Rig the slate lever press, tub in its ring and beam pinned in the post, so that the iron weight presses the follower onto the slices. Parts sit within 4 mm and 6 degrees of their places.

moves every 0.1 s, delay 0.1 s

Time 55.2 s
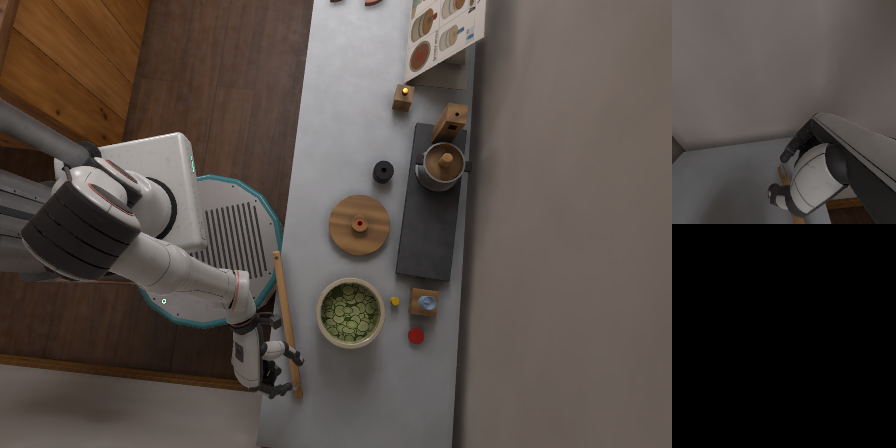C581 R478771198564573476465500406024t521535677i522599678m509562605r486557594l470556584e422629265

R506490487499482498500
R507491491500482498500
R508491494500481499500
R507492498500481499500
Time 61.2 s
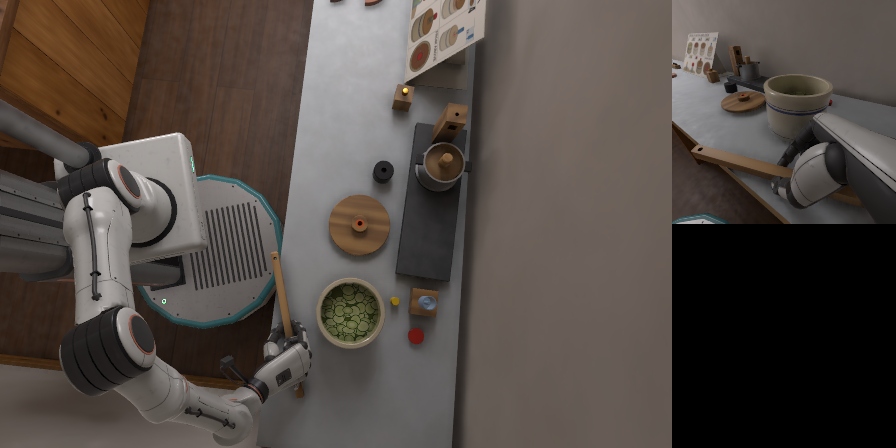C581 R471796226490583555598500519004t521547676i522583678m509562594r486558583l470558575e422658229

R500475501
R500465501500502500500m500501497r499502498l500501498
R501458503500504500500
R504453507500505500500t503520494m500502498r499502499
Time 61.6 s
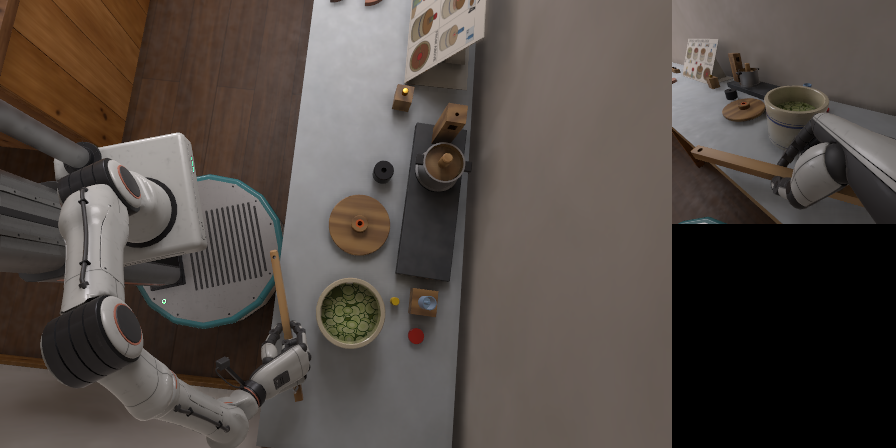C581 R472782227491583555599500516004t521547676i522583678m509563590r486559580l469559573e418647235

R507452512501505500500
R513453518501505500500
R519459523501505501500
R525466528501504500500
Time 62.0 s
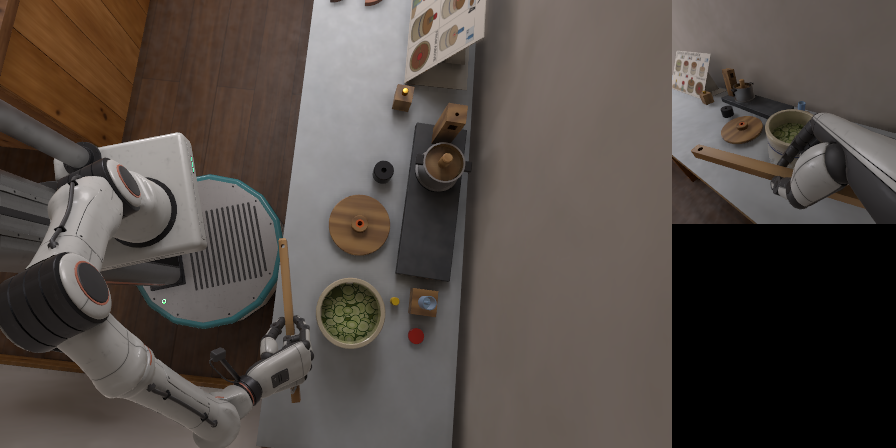C581 R476764232495584555600500509005t521547676i522583678m509564589r486560580l469559573e415636246

R530471531501503500500
R534477531501503500500
R538481531501503499500
R540484529501503499500
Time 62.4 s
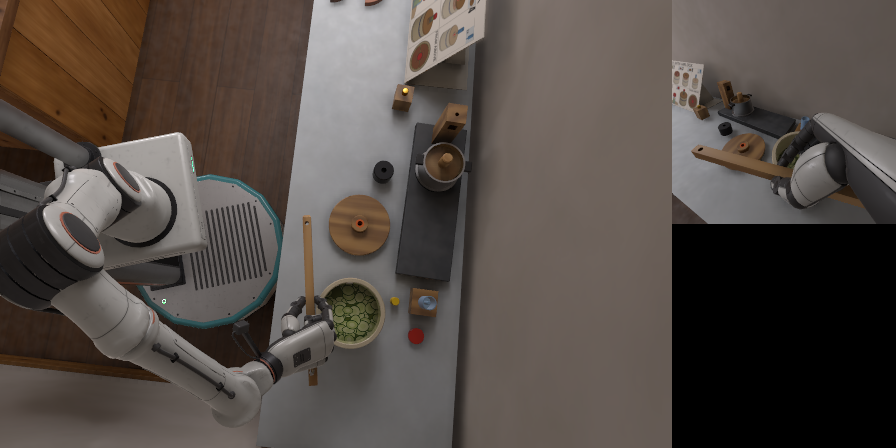C581 R493752247498583555600500503005t521547676i522583678m509564589r486560580l469559573e416627262

R542486528501503499500
R543488527500503499500
R543490527500503499500
R544492527500503499500
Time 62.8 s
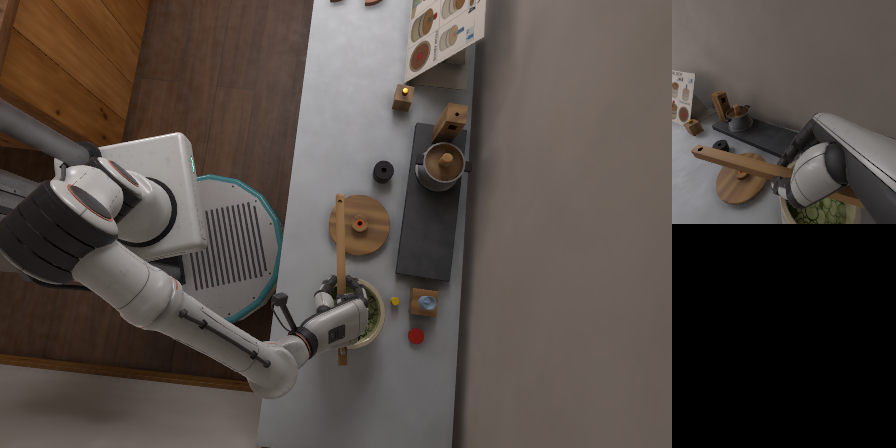C581 R512747259499583556600501500005t521547676i522583678m509564589r486560580l469559573e421627268

R544494526500503499500
R545495527500503499500
R544497527500504499500
R543499528
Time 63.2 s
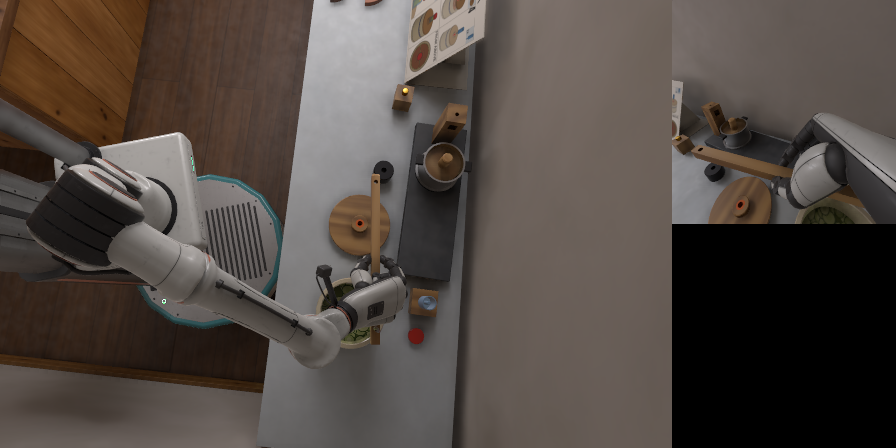C581 R531745270501583556600501496005t521547676i522583678m509564589r486560580l469559573e428629272

R543500529500503498500
R541502529500504498500
R542504530500504499500
R541506531500504499500
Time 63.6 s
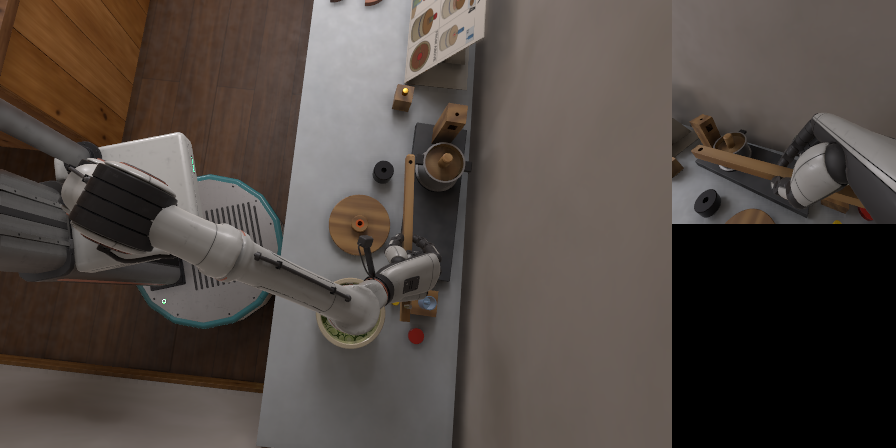C581 R548746282503583556600501493005t521547676i522583678m509564589r486560580l469559573e435632275

R539508532500504498500
R535512532500504498500
R532516532499504499500
R523519526499504499500
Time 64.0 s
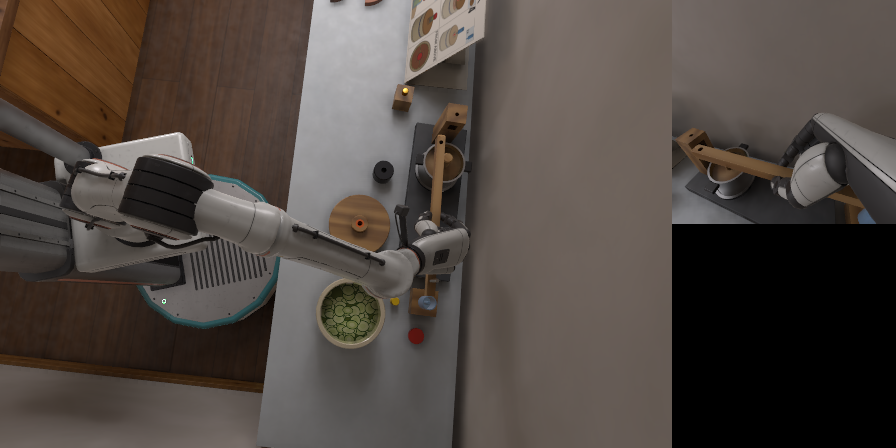C581 R567752297506583556599501488005t521547676i522583678m509564589r486560580l469559573e448641282

R514518519
R505511509500502498500
hold
R499499499500501499500
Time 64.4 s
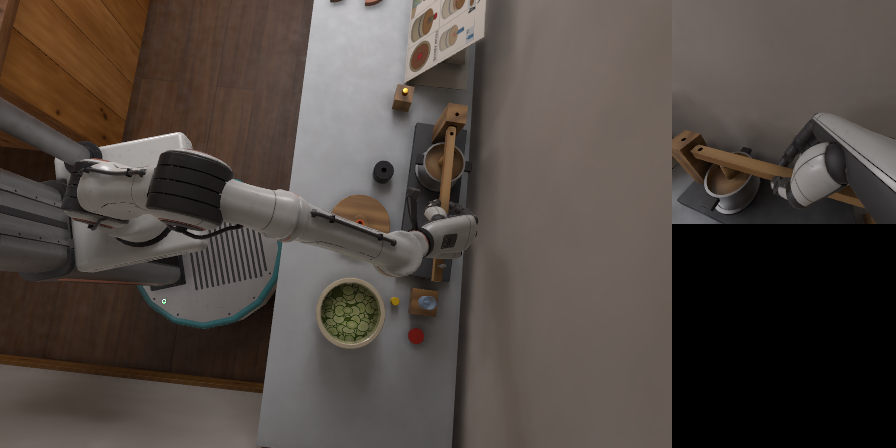C581 R571757303508583555599500485005t521547676i522583678m509564589r486560580l469559573e451644284

hold
hold
R499501501500501501500
R500502501499501502500
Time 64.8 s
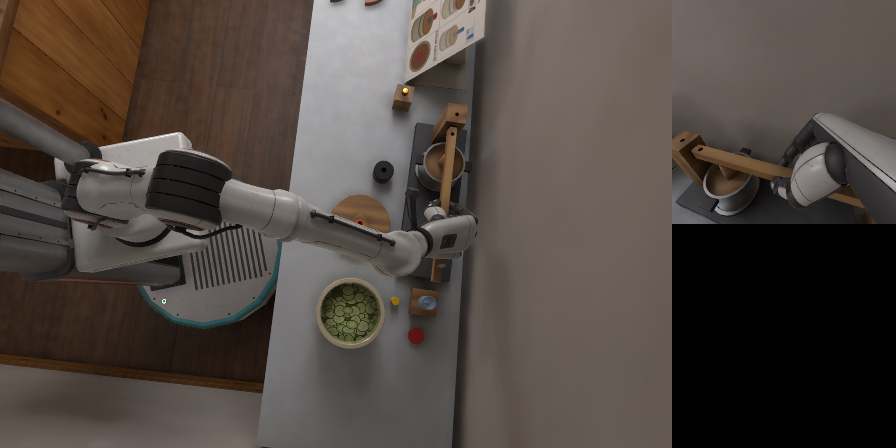C581 R571757303509583555599500484005t521547676i522583678m509564589r486560580l469559573e451644284

R500503502
R500502502499500501500t504520494r500501499
R500500503
R500499504
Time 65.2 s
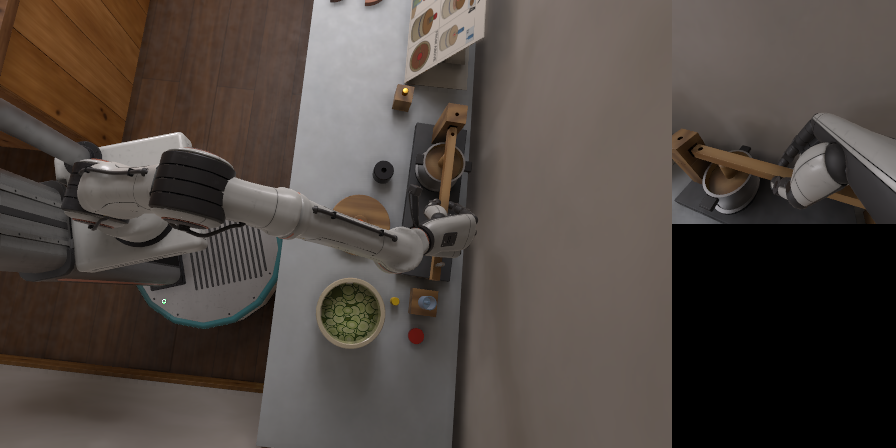C581 R572759304507584554599502484005t522547677i522583678m509564589r486561580l469559572e452645285

R500499505
R500498506
R499499500
R498499499
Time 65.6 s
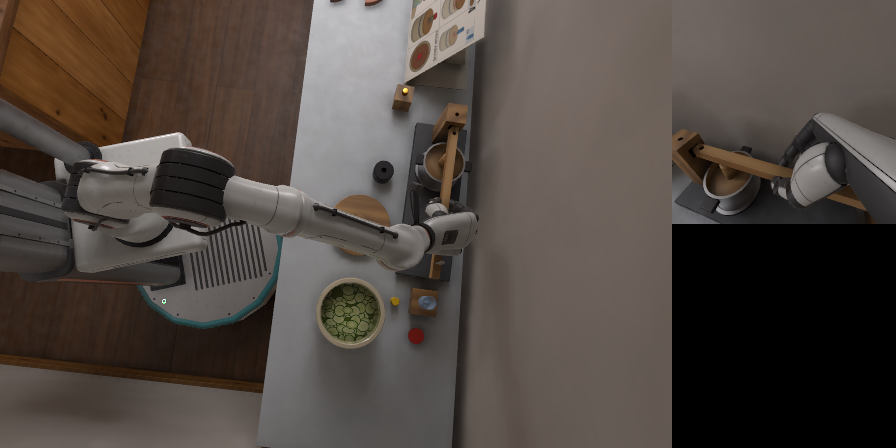C581 R572759304507584554599502484005t521547676i522583678m509564589r486561579l469559572e452645285

hold
hold
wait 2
R499498499
R499498498500499500500
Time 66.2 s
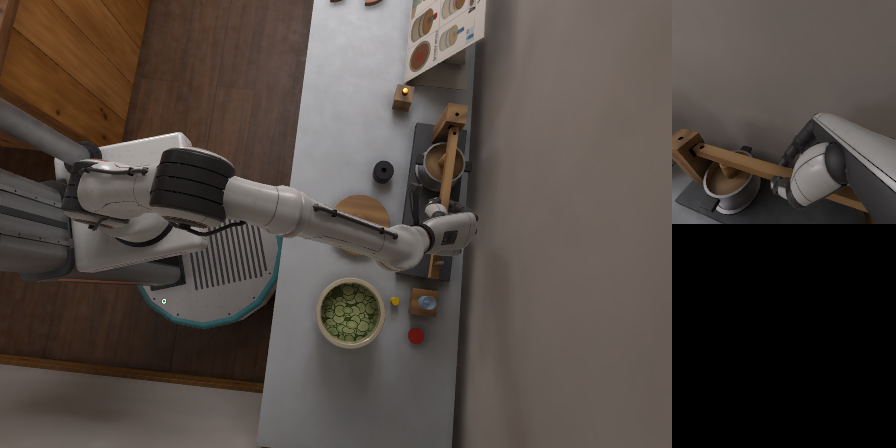C581 R572759304507584554599502484005t522547677i522583678m509564589r486561579l469559572e452645285

R499497498
R499498499500499501500
hold
hold
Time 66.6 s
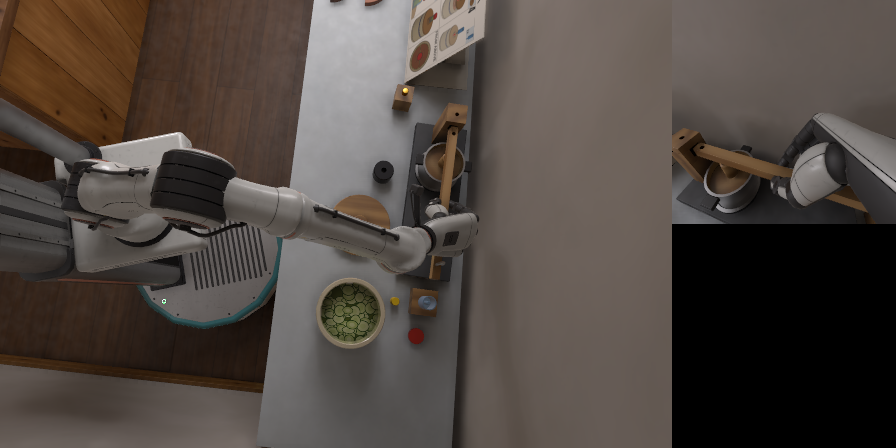C581 R572758304505584554599503486005t522547677i522583678m509564589r486561579l469559572e452645285

hold
hold
R498499499499500499500
R497499499499500498500
R498499502
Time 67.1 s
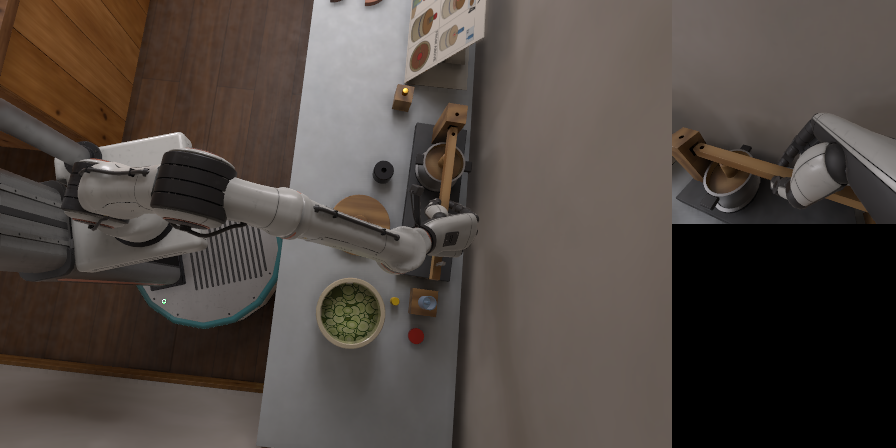C581 R571759303506584553599502485005t522547677i522583678m509564589r486561579l469559572e452644285

R500499505
R500499506
R500499506
R500499506
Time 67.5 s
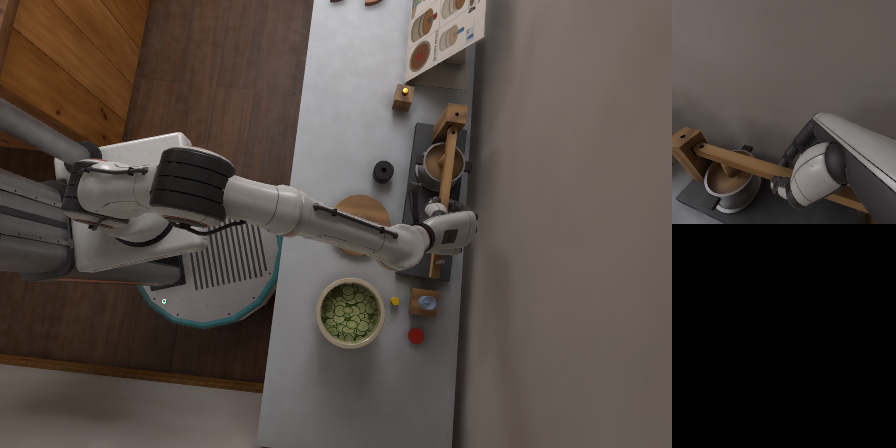C581 R571759305507584553599501486005t522547677i522583678m509564589r486561579l469559572e452645286

R500499506
R499498505
R499498505
R500499505
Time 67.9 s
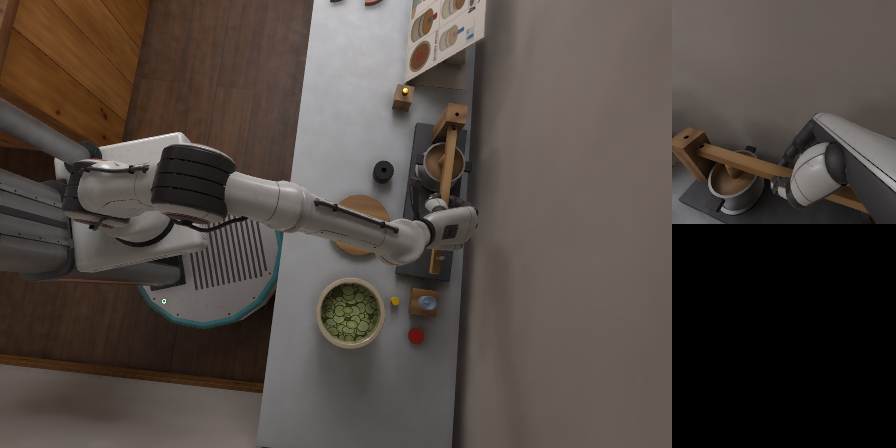C581 R572759308507584553599501486005t522547677i522583678m509564589r486561579l469559572e452644287

R500499505
R500499506
R500498506
R500499506
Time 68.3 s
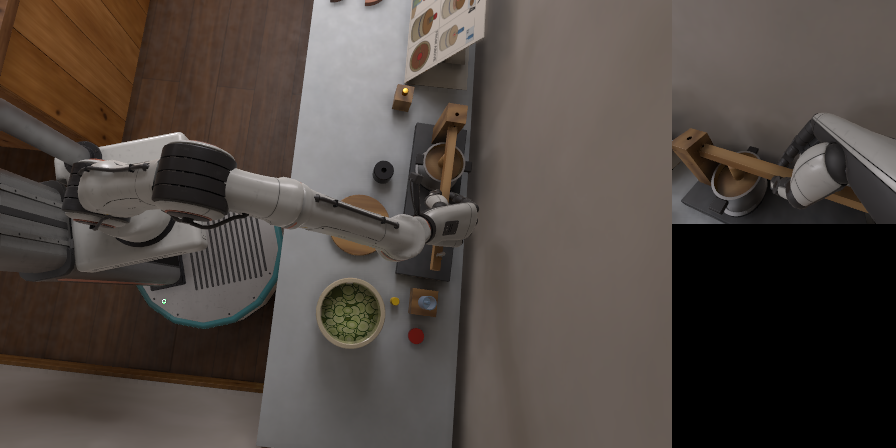C581 R572759310507584553599501485005t522547677i522583678m509564589r486561579l469559572e452645288

R500499505
R500499505
R500498505
R499499505
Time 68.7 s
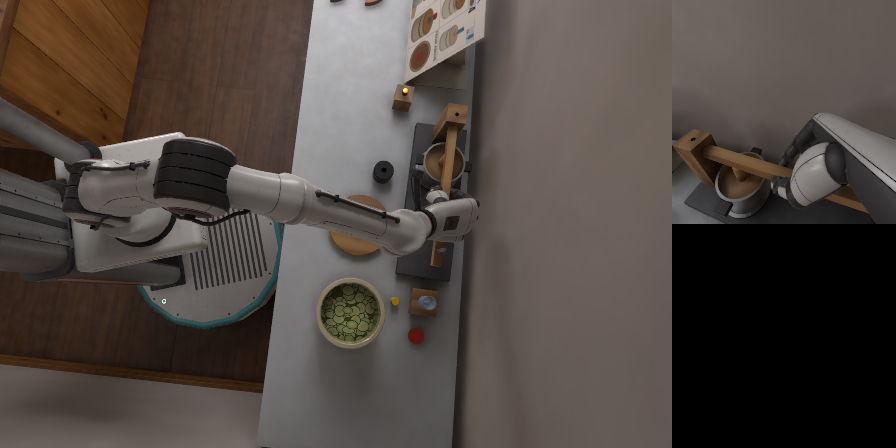C581 R573759313507584553599501486005t522547677i522583678m509564589r486561579l469559572e453645289

R499499506
R500499506501500500500
R500499505
R499499503
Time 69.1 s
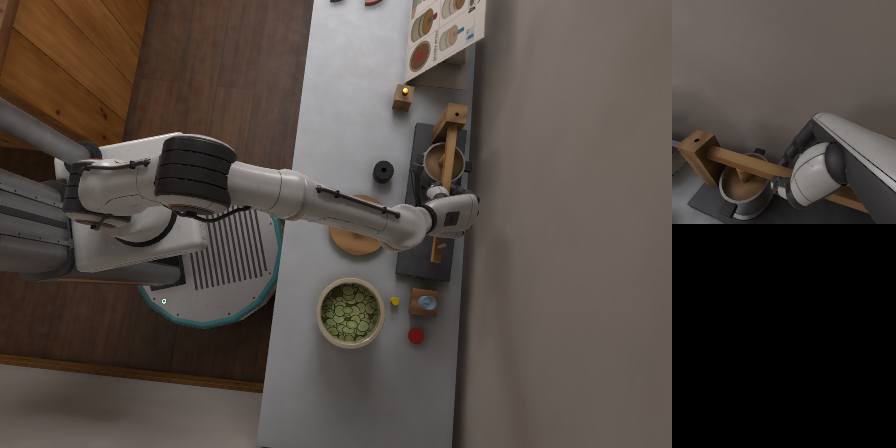C581 R573759315507584554599501485005t522547677i522583678m509564589r486561579l469559572e453645290

R498499500
hold
hold
R499498500
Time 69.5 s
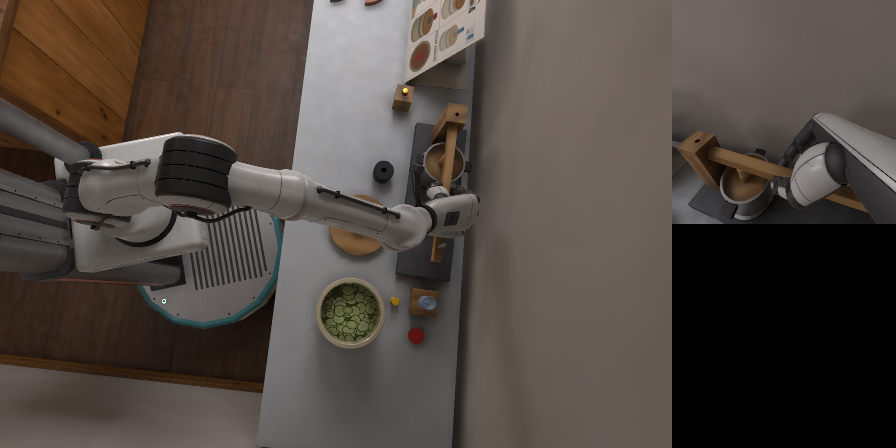C581 R573759315507584554599501485005t522547677i522583678m509564589r486561579l469559572e453645290

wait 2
R499499500t502511497i502489497
Rt500501500i500499500
Rt500499500i500501500
Rt500498500i500501500
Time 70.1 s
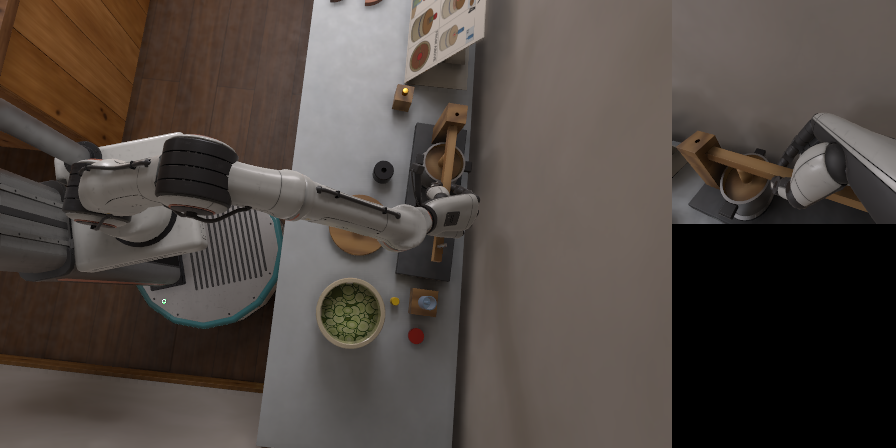C581 R573759315507584554599501486006t522547677i522584679m509564589r486561579l469559572e453645290

Ri500502499
Rt500498500
Rt500493499i498509499m500500503r500498503l500499502
Rt500490500i499512500m500498509r500497509l500499505
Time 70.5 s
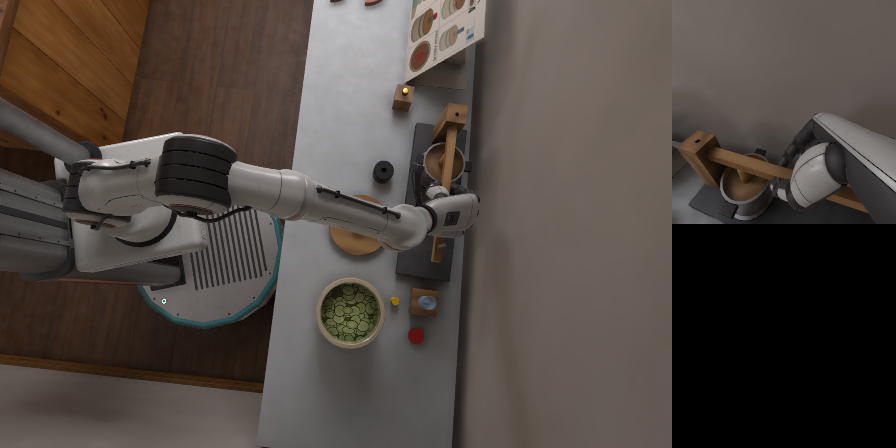C581 R573759315507584554599501486010t521544677i522586678m509564589r486561579l469559572e453645290

Rt500493500m500499506r500499507l500498505
Rm499498509r500499504l501498507
Rm499501505r500500503l501498506
Rm499501505l500500504
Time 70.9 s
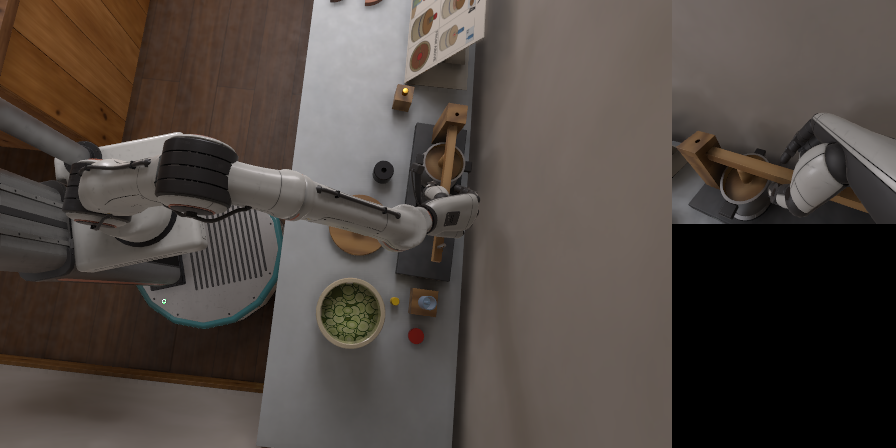C581 R573759315507584554599501485023t521536677i522598678m509562599r486558587l469557580e453645290

Rm500500503r500500503l501500503
Rm500500503r500500503
Rr500500503
Rm500500503l500499501
